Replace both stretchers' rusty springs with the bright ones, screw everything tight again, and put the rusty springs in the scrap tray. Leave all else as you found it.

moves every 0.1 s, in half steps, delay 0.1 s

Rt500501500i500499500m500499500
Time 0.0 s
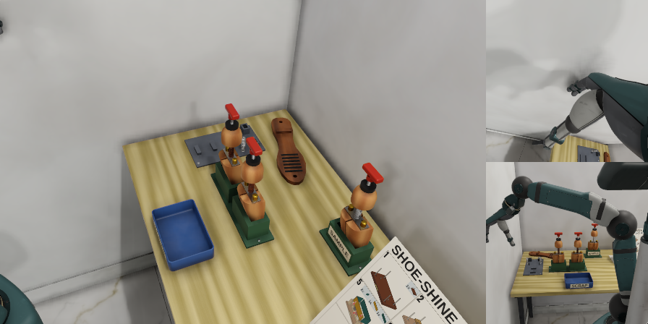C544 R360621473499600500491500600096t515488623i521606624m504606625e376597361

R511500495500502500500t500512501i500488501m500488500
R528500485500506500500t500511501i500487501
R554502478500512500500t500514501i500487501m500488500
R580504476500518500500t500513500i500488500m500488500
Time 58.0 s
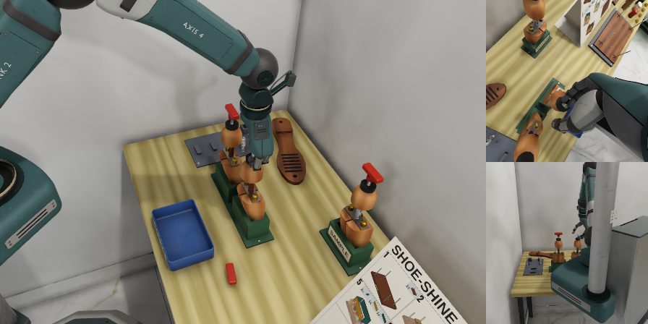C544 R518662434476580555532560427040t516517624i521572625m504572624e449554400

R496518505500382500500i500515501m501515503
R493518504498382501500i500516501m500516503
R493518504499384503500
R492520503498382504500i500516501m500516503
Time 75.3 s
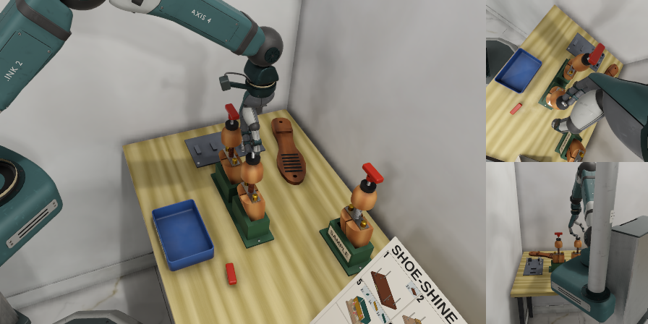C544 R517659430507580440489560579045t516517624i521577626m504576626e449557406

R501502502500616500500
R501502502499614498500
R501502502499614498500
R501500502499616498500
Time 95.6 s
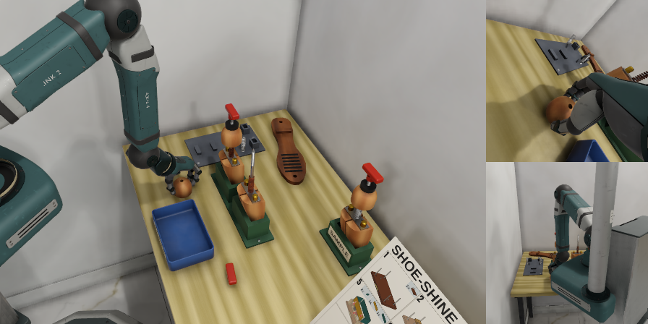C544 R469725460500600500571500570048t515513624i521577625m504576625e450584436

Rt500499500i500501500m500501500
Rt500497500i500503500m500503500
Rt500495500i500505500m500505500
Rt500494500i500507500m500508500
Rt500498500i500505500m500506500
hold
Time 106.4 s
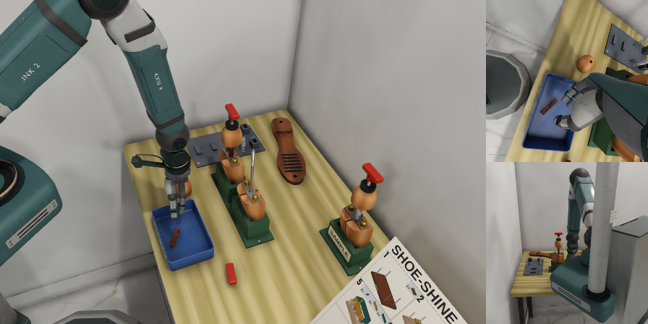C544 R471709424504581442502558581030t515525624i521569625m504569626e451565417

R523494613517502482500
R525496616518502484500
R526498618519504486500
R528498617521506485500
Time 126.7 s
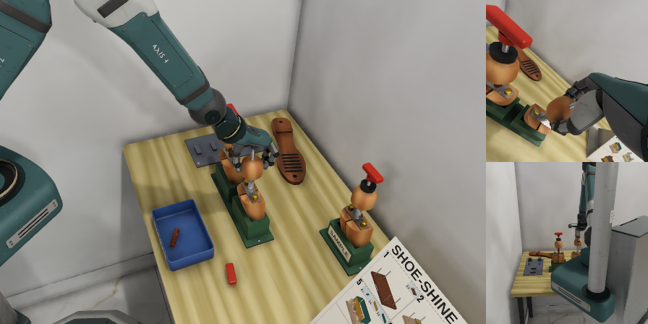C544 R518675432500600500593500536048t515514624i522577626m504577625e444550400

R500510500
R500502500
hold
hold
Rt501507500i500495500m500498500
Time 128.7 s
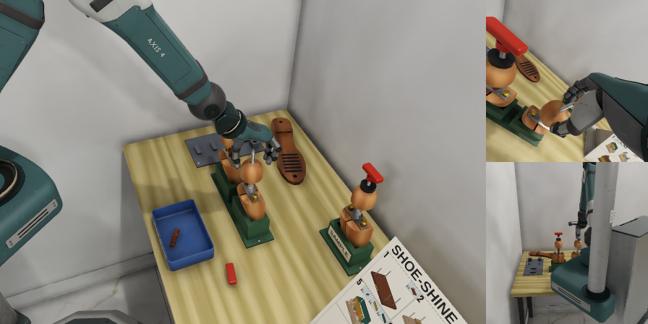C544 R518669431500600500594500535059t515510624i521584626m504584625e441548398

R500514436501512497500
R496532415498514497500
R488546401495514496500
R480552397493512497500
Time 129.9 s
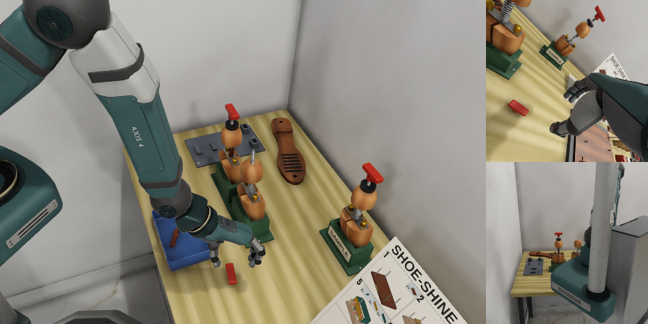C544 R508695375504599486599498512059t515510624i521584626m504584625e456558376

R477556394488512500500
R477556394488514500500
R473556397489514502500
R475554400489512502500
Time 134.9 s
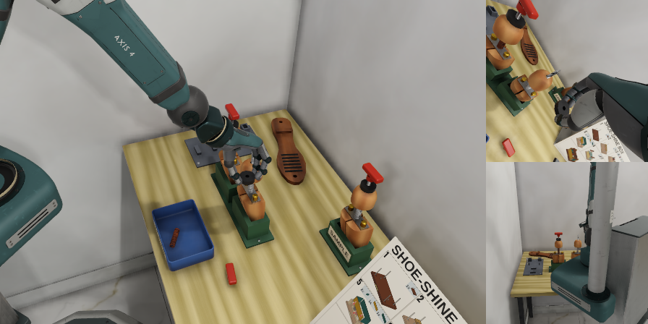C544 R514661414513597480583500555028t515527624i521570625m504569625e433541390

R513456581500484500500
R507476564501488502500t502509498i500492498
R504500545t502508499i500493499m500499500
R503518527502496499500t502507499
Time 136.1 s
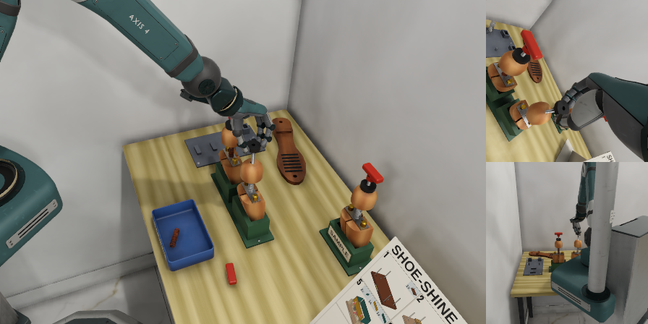C544 R517658432516597481576500565028t516526624i521570626m504569625e433543397

R500530500
R500534500
R500532500
R500524500
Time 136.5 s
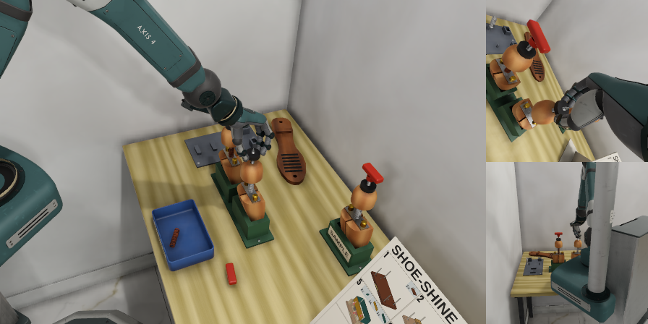C544 R518665432516597481576500565028t516526624i521570626m504569625e437545398

R499512498
hold
hold
R500500500t500506499i499495499
Rt500502500i500498500
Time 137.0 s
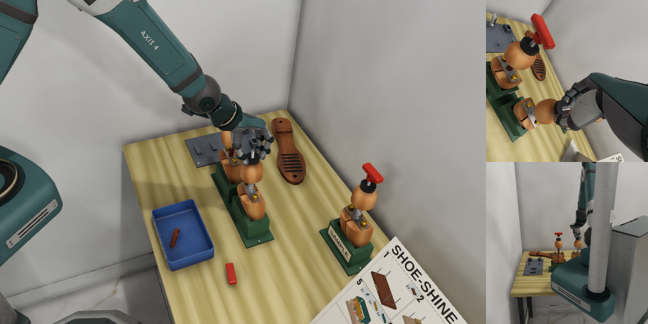C544 R518667432516597482576500565029t516526624i521570626m504569625e439546399

Rt500499500i500501500m500501500
Rt500497500i500503500m500504500
Rt500495500i500505500m500506500
Rt500492500i500507500m500507500
Rt500494500i500504500m500504500
Ri500501500
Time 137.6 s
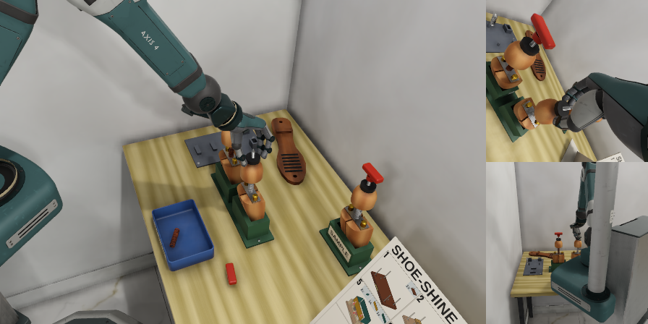C544 R517667432516597481576500565039t516521625i521575626m504574625e439546399

hold
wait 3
R500496500
R500478500498498501500
R498462501491490501500
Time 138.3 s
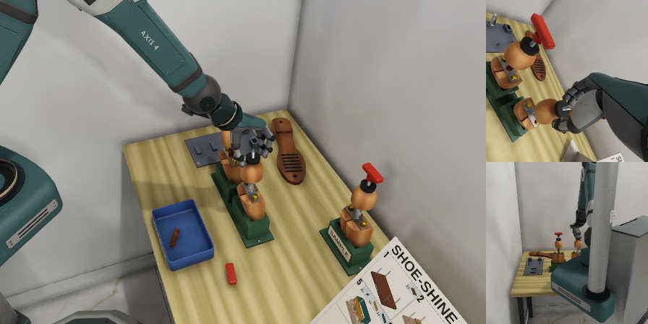C544 R518667432516597481576500565044t516517625i521576626m504576625e439546399

R496464500472466501500
R493472500454440503500
R493480500444420504500
R493482500440408507500
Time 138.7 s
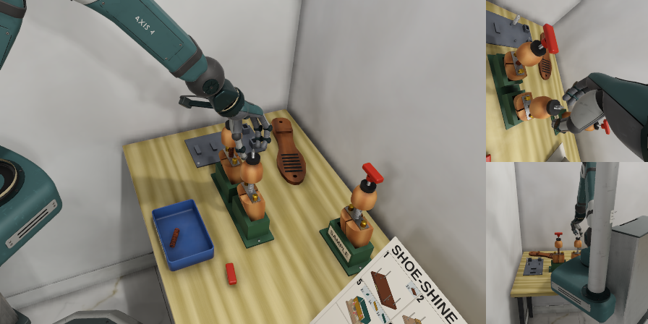C544 R517660431521592468558514580044t516517625i521576626m504576625e435544398

R493486500441402508500
R494488499447398510500
R497490499451396512500
R499492498457396515500
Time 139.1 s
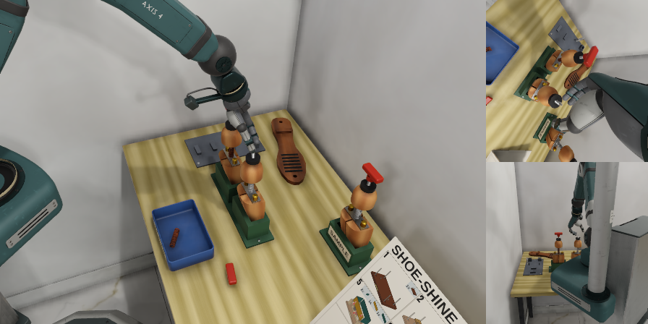C544 R516656431546577456494552585044t516517625i521576626m504576625e435544400

R504492495463394516500
R508494495469394519500
R513500494475402520500
R517506497482416521500
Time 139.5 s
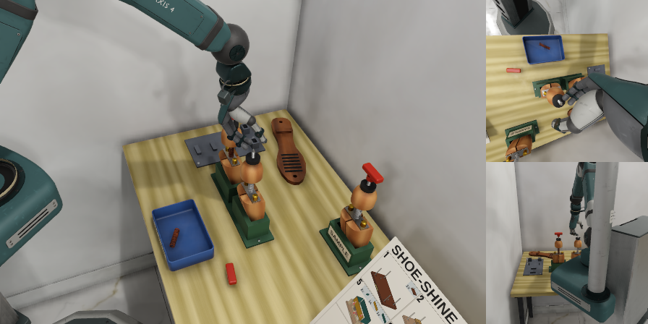C544 R517654431564574480435567537044t516517625i521576626m504576625e438547402

R512520497491444515500
R506530499495472508500
R503522501
R500508500500498500500
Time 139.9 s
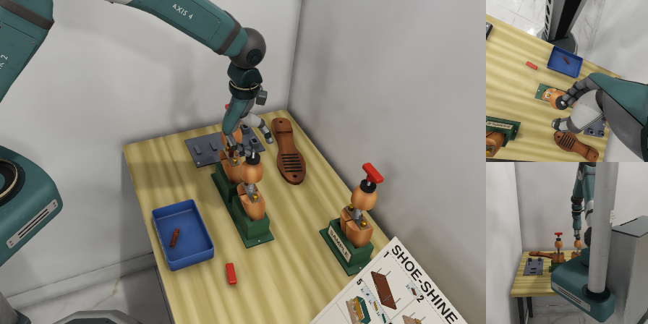C544 R520658431560580501420560499044t516517625i521576626m504576625e444551404

R500500500
hold
R500502500
R500508500
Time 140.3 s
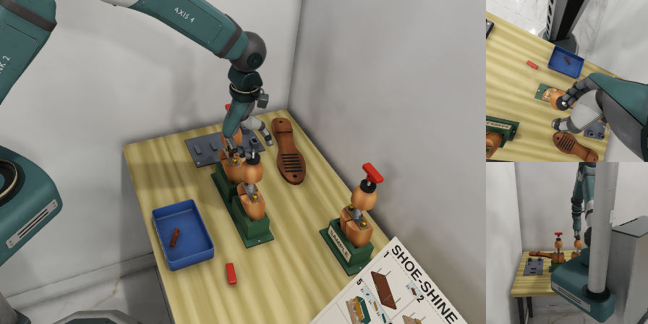C544 R520659431560580501420560498044t516517625i521576626m504576625e444552404

R500516500
R500520500500502500500
R500522500500510500500i500502500
R501520502500532500500m500504501
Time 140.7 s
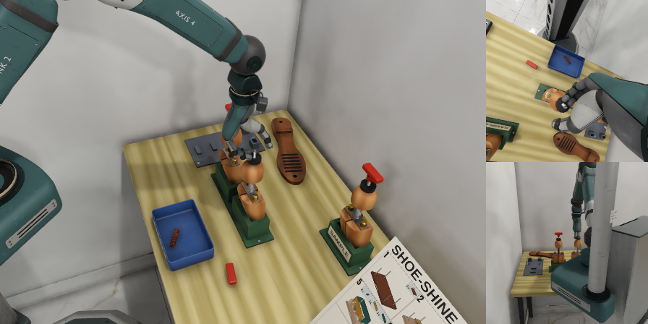C544 R519661431560580500420560499039t516517625i521571625m504572624e445552404

R503516501500558500500i500508501m500507503
R503514501500584500500i500510501m500509503
R503514501500604500500i500512502m500511504
R503516501500614500500i501513501m500512504
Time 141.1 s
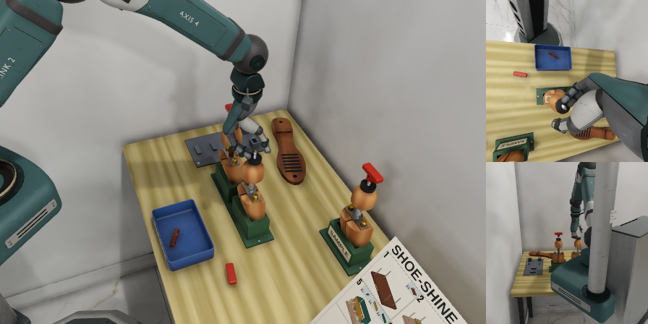C544 R519662431553580472429560537038t516517625i521569624m504570623e446554406

R502516499500618500500i501514501m500513504
R502516499500620500500i501515501m500513504
R503518498500620500500i500515501m500514504
R502518499500618500500i500515501m500515504
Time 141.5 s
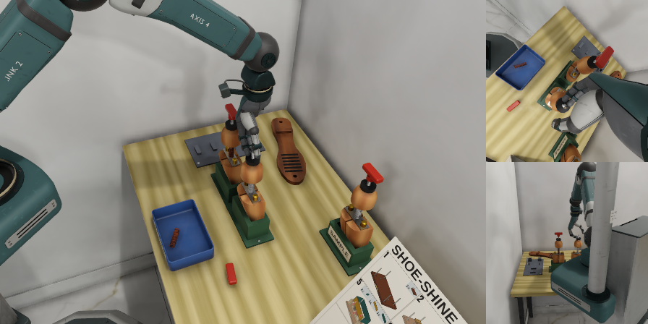C544 R517662430514580442482560578040t516517625i521572624m504572624e449557407

R501518497501618502500m500515504
R500520496499620503500i500516502m500516504
R500520496499620503500
R500522496499618503500i500516501m499516503
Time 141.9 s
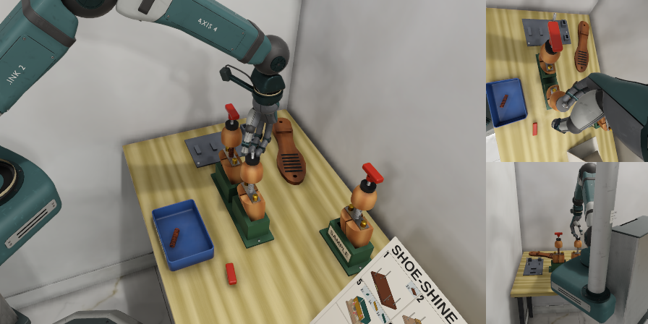C544 R516661431465581452548559565042t516517625i521574625m504574625e452559405

R498522497500618504500
R498524497499618506500
R496524498499618506500i501516501m499515503
R496524498499620506500i501516501
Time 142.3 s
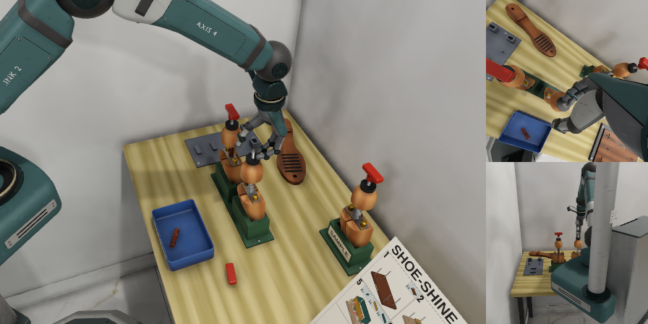C544 R516661433442581497581558506043t516517625i521575625m504576625e452558402

R494524499500620507500i501516500
R494526499500618507500
R496526500500618507500m499514502
R496526500499618506500
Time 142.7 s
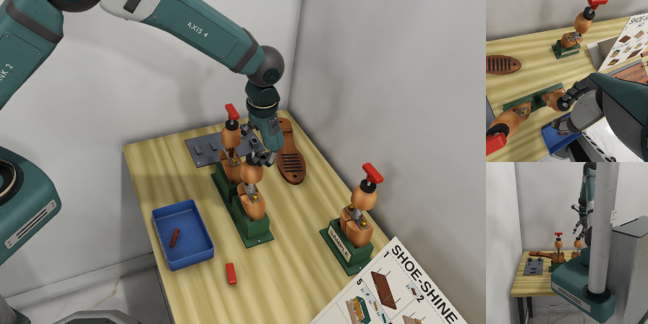C544 R517661434460580544557559443044t516517625i521576625m504576626e449555400

R494526501499618506500
R495524503499618506500i501516500m499515502
R496524505500618504500
R495526503499618503500
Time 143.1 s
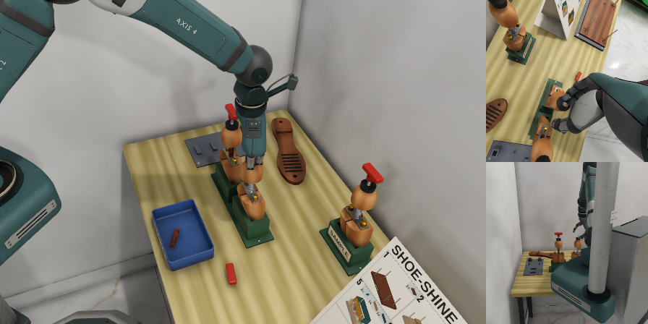C544 R519661434507580560493561421045t516517625i521576625m504576625e446552400

R497526502499614503500
R498524504499596503500
R500522504499576503500
R504510507500544500500
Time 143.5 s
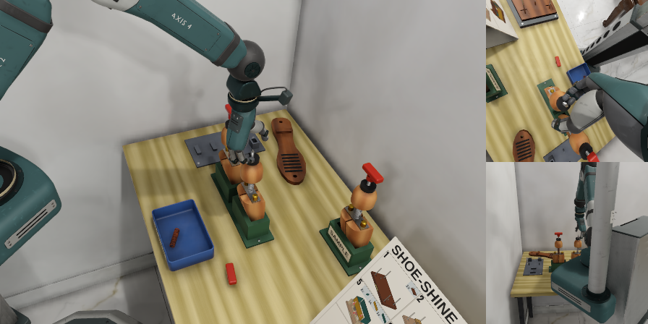C544 R519661433545580540440560447045t516517625i521576625m504577625e444551402

R507496507500512500500
R505492504502480499500m498511502
R500492500502452499500i501508500m498506501
R496494498502422499500i501503500m499501500
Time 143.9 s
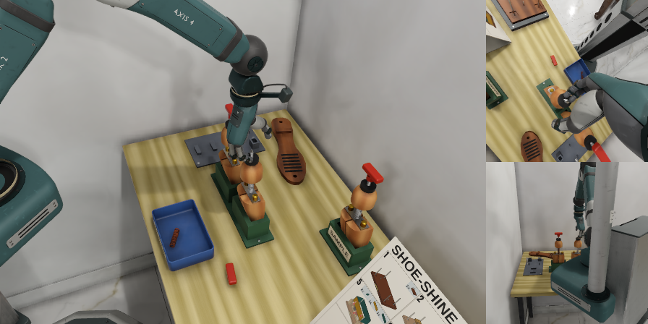C544 R520659434545580539439560448055t516517625i521587626m503587627e444551402

R497496499502400499500i500497501m500497500
R500498500500388500500i499489500m501490498
R501500502500384500500i499488500m501490498
R499502503502382499500m501492498
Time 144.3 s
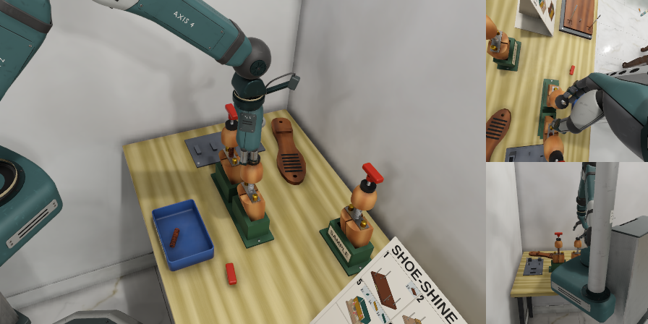C544 R518658434507580560490560421051t516517625i521583626m503582626e444550400

R499502503502382499500
R499500503500384500500i500498500
R497502502500384500500
R497502502500382500500
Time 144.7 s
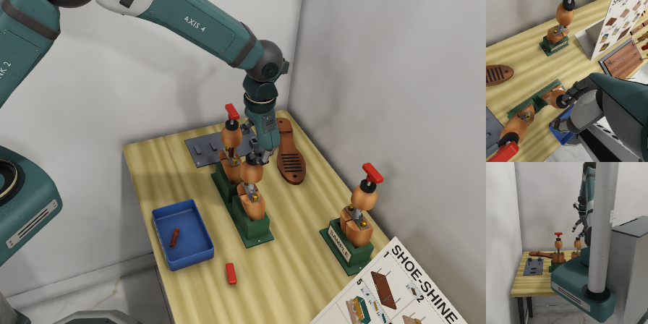C544 R516658434459580544554560441045t516517625i521577626m504576625e447553400

R498500501500382500500
R498502501500382500500t499500500
R498502501502384499500
R497502499500384500500
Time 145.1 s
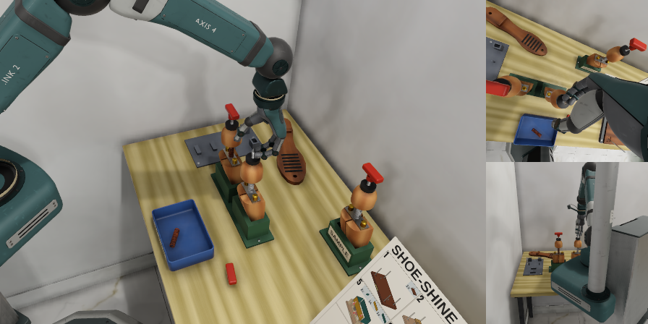C544 R515659433440580497580560504044t515517625i521576626m504576625e451557402

R496500498500384500500
R496502498500382500500
R497502499500384500500
R499500498500384500500
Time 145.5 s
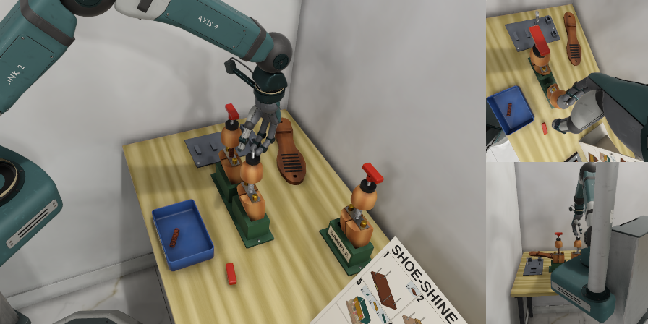C544 R515659431464580452549560563044t515517625i521576626m504576625e451558404

R500500496500382500500
R500500496500382500500
R501502497500384500500
R502500499500384500500
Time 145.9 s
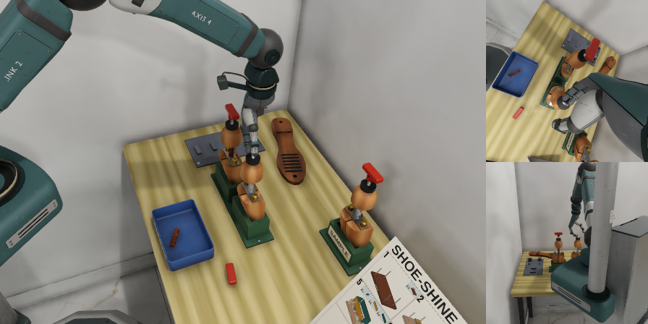C544 R517659429513580441483560578044t515517625i521576626m504576625e449557406

R501502497498384501500
R501500497500384500500
R502500499500384500500
R502500499500390500500
